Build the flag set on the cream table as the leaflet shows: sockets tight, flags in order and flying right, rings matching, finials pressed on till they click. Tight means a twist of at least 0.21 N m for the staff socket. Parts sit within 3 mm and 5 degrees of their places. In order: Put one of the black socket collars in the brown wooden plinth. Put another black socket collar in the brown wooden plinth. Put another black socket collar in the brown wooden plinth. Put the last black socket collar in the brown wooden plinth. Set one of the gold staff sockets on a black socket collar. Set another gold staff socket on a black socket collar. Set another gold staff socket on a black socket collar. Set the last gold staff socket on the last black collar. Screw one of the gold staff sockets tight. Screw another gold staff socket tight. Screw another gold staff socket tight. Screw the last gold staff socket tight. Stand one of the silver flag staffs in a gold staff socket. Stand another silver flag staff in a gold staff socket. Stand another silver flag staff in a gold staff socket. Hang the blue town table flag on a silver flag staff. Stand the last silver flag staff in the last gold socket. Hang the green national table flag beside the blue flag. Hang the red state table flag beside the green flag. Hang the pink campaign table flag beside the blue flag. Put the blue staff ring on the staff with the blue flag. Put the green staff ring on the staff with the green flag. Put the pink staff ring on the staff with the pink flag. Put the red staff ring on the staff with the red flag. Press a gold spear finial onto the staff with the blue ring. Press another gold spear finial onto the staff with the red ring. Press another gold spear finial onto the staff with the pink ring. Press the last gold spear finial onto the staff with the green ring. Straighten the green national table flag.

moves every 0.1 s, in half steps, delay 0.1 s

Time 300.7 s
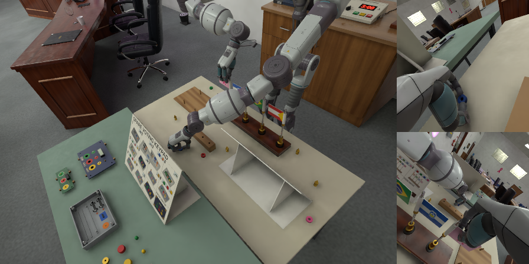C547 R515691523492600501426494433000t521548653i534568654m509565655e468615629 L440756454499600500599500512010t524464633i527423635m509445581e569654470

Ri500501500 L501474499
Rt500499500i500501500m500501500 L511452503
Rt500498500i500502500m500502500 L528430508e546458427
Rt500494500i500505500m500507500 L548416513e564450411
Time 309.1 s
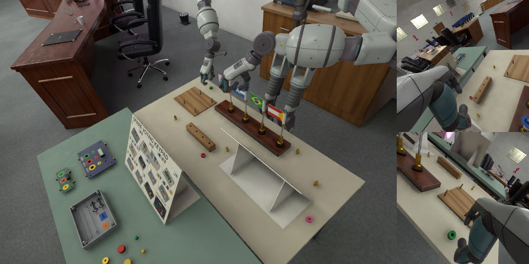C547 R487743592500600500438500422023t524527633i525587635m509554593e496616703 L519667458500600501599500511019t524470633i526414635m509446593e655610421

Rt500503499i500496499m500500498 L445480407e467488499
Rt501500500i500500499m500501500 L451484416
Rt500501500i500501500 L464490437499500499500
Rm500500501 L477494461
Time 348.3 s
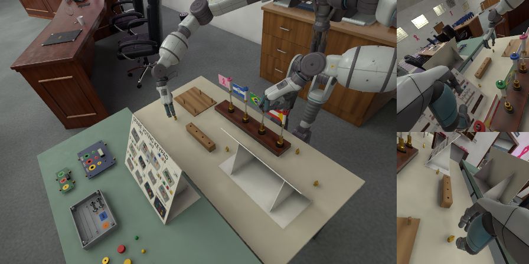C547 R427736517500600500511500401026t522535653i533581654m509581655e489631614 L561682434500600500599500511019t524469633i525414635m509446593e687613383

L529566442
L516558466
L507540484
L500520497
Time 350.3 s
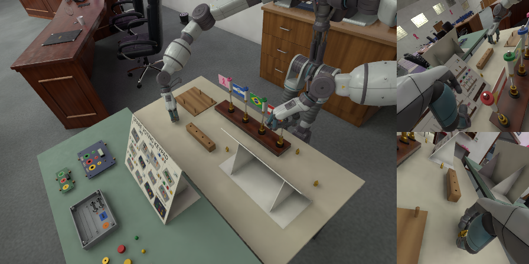C547 R429749519500600500511500401020t522538653i533579654m509578655e491639612 L567696423500600500599500511019t524469633i525414635m509446593e698615386

Rt500504500i500496500m500494500
Rt500504500i500496500m500494499
Rt500504500i500496500m500494499
Rt499501500i500496500m500498500
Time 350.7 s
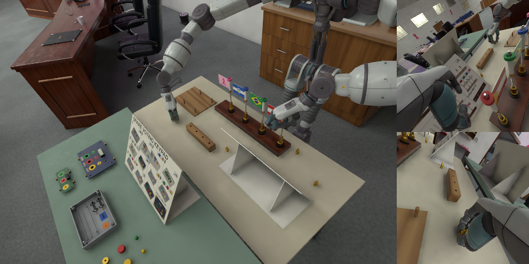C547 R429749519500600500511500401009t522542653i533574654m509570655e491639612 L566696423500600500599500511019t524469633i525414635m509446593e698615385

Rt499499500i500496500m500501500
Ri500496500m500501500
Ri500495500
Ri500495500
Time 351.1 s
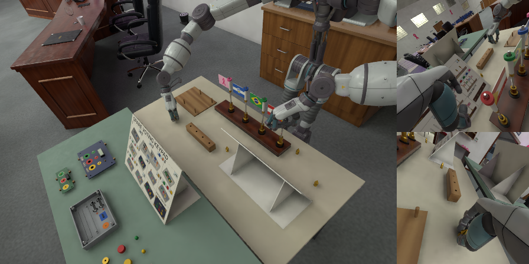C547 R429749519500600500511500401008t521541653i534569655m509571655e491639612 L566696423500600500599500511019t524469633i525414635m509446593e698615386

Rt500504499i500499499m500498499
Rt501510497i499498498m500495498
Ri499499499
Rt501508498
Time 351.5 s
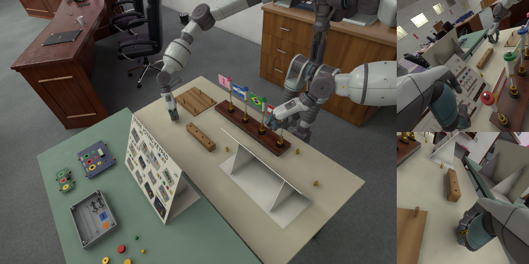C547 R429749519500600500511500401004t521544653i533567654m509570654e491639612 L566696423500600500599500511019t524469633i525414635m509446593e698615386

Rt501509498i499497499
Rt501510497i499495498m499494497
Rt501511497
hold
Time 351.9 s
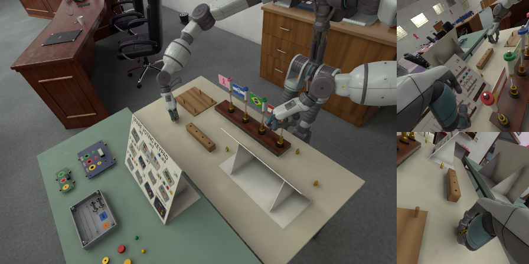C547 R429749519500600500511500401003t522545653i533567654m509570654e491639612 L566696423500600500599500511019t524469633i525414635m509446593e698615385

Rt500510497 Lt501503504i500495506m499500505
Lt501514515i501482517m498493527
Lt501528519i505467518m498465552
Lt498535513i507466509m501435551
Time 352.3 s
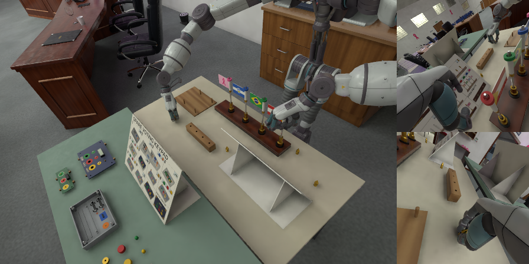C547 R429749519500600500511500401003t522545653i533567654m509570654e491639612 L566696423500600500599500511037t525479645i525400650m507443613e698615386

Lt497529503i505482502m502441529
Li504495500m501462507
Li502497499m501482500
hold
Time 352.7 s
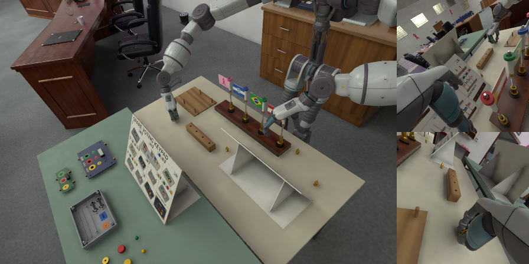C547 R429749519500600500511500401003t522545653i533567654m509570654e491639612 L566696423500600500599500511117t522513652i533375655m509376655e698615386

hold
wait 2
R500498500 L503502500t500497501i501497499m500501500
R504488499e497486506 L510510501500496500500t499491501i501500499m500504500
R511474497e495476514 L520522503500494500500t500488501i501504499m500508500
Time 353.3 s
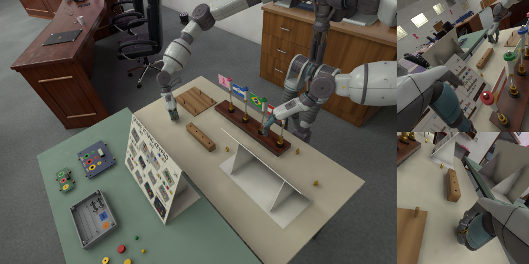C547 R430749518500600500511500401003t522545653i533567654m509570654e491639612 L567696423500600500599500511118t522512652i533376655m509370654e698615386

R531456491500498500500e496466530 L537542505500490500500t500488500i500506499m500510500
R555444486500496500500e499458541 L554562505500488500500t500489500i500506498m500510500
R573432482500494500500t500511496e499450547 L565576508500484500500t499490500i500507499m500510500
R582426479499494499500t500513496i499495498m499493497e501448545 L571584507500482500500t500490500i500508500m500510500
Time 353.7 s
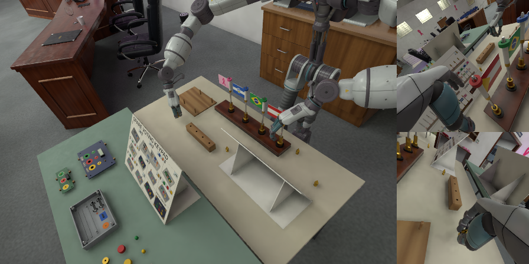C547 R438739516499600500513500401003t521545653i533567654m509570654e490632618 L575706424500600500598500519092t522496653i533384655m509383654e703617387

R589434477500492497500t500514496i499494498m499492497e502454538 L572592509500482500500t500489500i500509500m500511500
R586434475t500515495m500491496e502456533 L568588507500484500500t500489500i500510500m500511500
R586434475500494497500i499494498m500491496e503460528 L561584506500484500500t500489500i500510500m500511500
R590436476500492497500e502464524 L552580506499486499500t500491500i500511500m500510500
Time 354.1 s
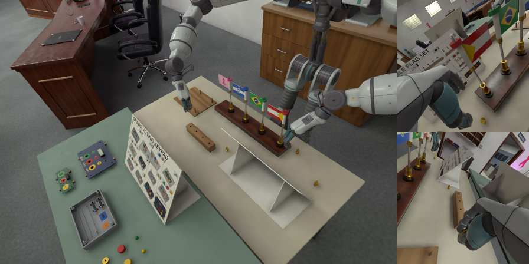C547 R456724511499600500517500401002t521546653i534566654m509570654e491621626 L590725426500600500595500531065t521483653i533396654m509397654e710620391

R589434475500492500500 L535560504499492499500t500492500i500511500m500510500
R589434475501494499500 L520538503500496500500t500492500i500511500m500511500
R589434475500494497500 L506518500t500492500i500510500m500511500
R589436475500492497500 Lt500492500i500510500m500510500
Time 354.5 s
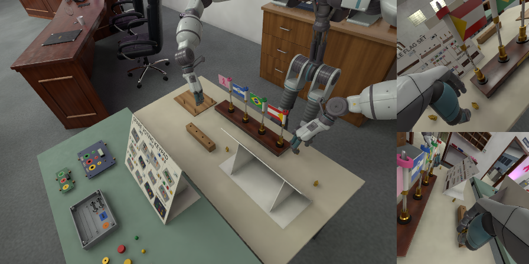C547 R475710506499600500522500402002t521546652i534566654m509570654e491613631 L597736427500600500593500537041t521472653i533411655m509411654e712624393

R589438475500492497500e499474501 Lt500499500i500502500m500501500
R590436473500494500500e497472497 Lt500502500i500501500m500501500
R592438475500494500500e496476493 Lt500499500i500502500m500502500
R592440475500494497500e493482490 Lt500499500i500501500m500501500
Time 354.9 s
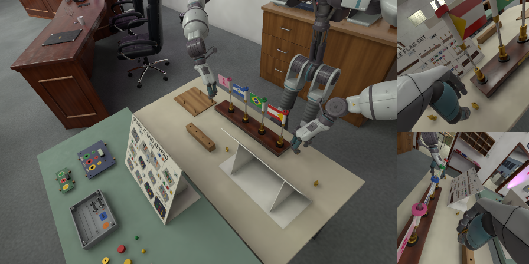C547 R494697501499600500527500404002t521546652i534566654m509570654e491608632 L597736427500600500593500537033t521469653i533416655m509416654e712624393

R592440475500492497500e491482483 Lt500494499i500503499m500502499
R590438473500492500500 Lt500498500i500501500m500501500
R590440473500494500500 Lt500498500m500501500
R593444473501494499500 Lt500496500i500502500m500502500
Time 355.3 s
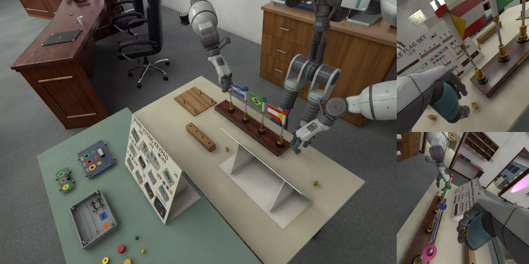C547 R514684495499600500532500405002t521546652i534566654m509570654e490604629 L597736427500600500593500537027t521465653i533418654m509418654e712624393

R589450475500494497500 Lt501500500i501500500m501500500
R579458476499494499500e485484461 Lt500501500i501500500m500500501
R556480485 Li500499500m500499500
R534494491501496499500
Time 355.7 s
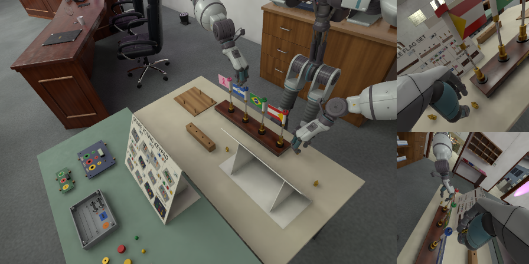C547 R531674490499600500536500407002t521546652i534566654m509570654e487601622 L597737427500600500593500537026t522465653i534419654m509419655e712624393

R514500497t500512497i499496499
Rt499509497i499497499m499492496
hold
hold
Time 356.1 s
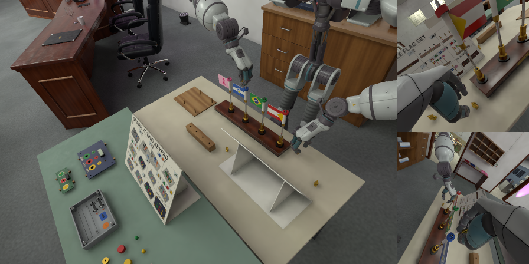C547 R534674490500600500537500407002t521545653i534566654m509570654e486600618 L597736427500600500593500537026t522465653i534419654m509418654e712624393

R511506508m500493497 L499506507
R521512518 L496514513
R520518517 L496524518
R514516508497500500500 L493530518
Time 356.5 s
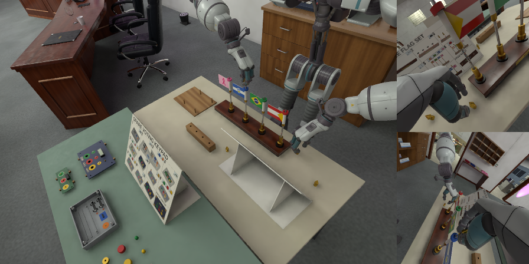C547 R537676492500600500537500407002t521545653i534566654m509570654e486601620 L596738429500600500593500537026t522465653i534419654m509418654e711626393

R506516500 L496540513e477524498
R501514496500500500500 L499546504
R499510496 L500540500
R500508500 L501528499
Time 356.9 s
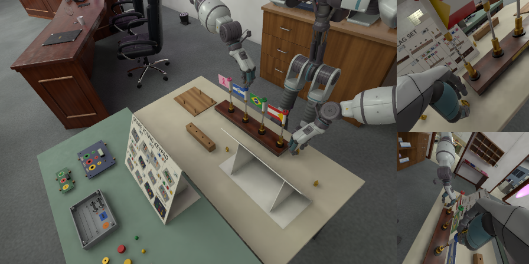C547 R538679492500600500537500407002t521545653i534566654m509570654e486603620 L596747431500600500593500537026t522465653i534419654m509418654e707631392

L500512500
hold
hold
Lt500499500i500501500m500501500
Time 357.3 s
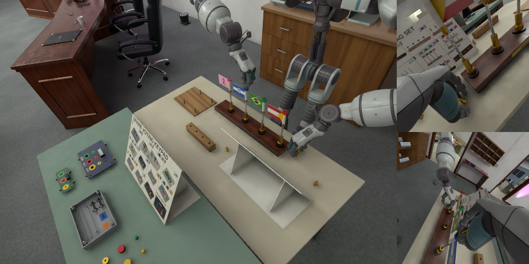C547 R538679492500600499537500407002t521545653i534566654m509570654e486604620 L596749431500600500593500537026t522465653i534419654m509418654e706633393

Lt500496500i500504500m500504500
Li500504500
Lt500496500i500504500m500504500
Lt500496500i500504500m500504500
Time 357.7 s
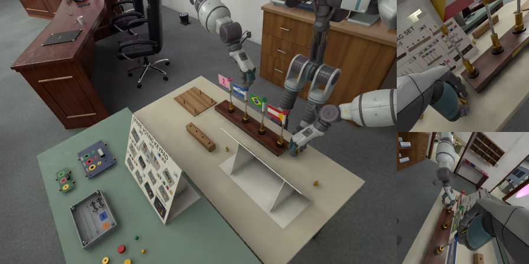C547 R538679492500600500537500407002t521545653i534566654m509570654e486604620 L596749431500600500593500537019t522462653i534422654m509422654e706633393

Li500504500m500504500
Lt499497500i500505500m500504500
Lt499496500i500505500m500504500
Li500505500m500504500
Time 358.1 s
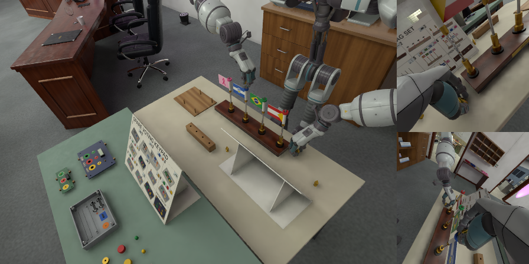C547 R538679492500600500537500407002t521545653i534566654m509570654e486604620 L596749431500600500593500537010t521458653i534428655m509427654e706633393

Lt500496500i500505500m500505500
Lt500501500i500505500m500499500
Lt500496499i499501499m500501499
Lt501489496i499503498m499505497
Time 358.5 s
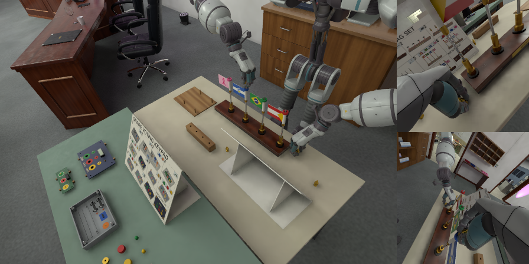C547 R538679492500600500537500407002t521545653i534566654m509570654e486604620 L596749431500600500593500537006t521457654i534433655m509428655e706633393

Lt502486496i499503498m499507497
Li499505498
Lt501490497
hold
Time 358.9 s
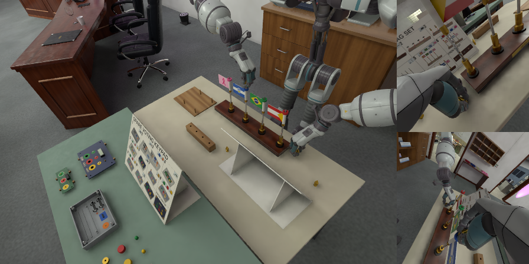C547 R538679492500600500537500407002t521545653i534566654m509570654e486604620 L596749431500600500593500537002t522454653i534432654m509429654e706633393

hold
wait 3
R500504500t501513496i499496498m499491495
R500510500m499490495
R500512500t501514495i499495498
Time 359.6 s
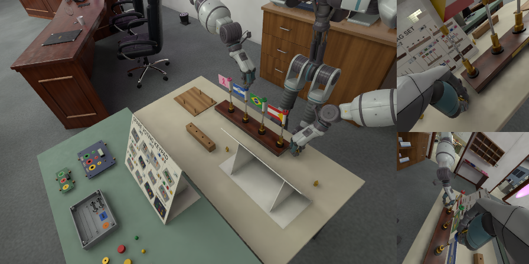C547 R538680492500600500537500407002t521545653i534566653m509569654e486604620 L596749431500600500593500537002t522454653i534433654m508429654e706633393

R500514500
R500516500t500516495m499489495
R500518500t501518494i498494498m499488495 Lt499490497
R499518501t501521493i498493498m499487494
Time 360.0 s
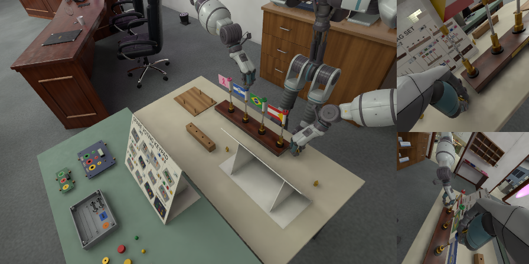C547 R539681492500600499537499407001t521546652i534565653m508569654e486605620 L596749431500600500593500537002t522454653i534433654m508429654e706633393

Rt503521492i498492497m500489495
hold
hold
hold
L499486499
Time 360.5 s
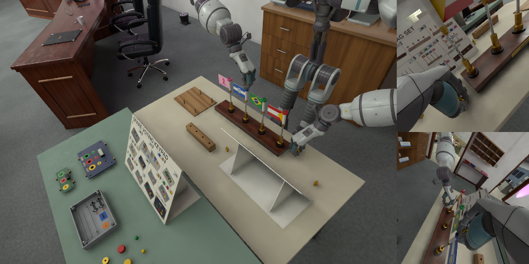C547 R538681492500600499537499407000t522547652i534564653m508570654e486605620 L596749431500600500593500537002t521454653i534433654m508429654e706633393

L499470499
L496440499
L497416500
L499400499
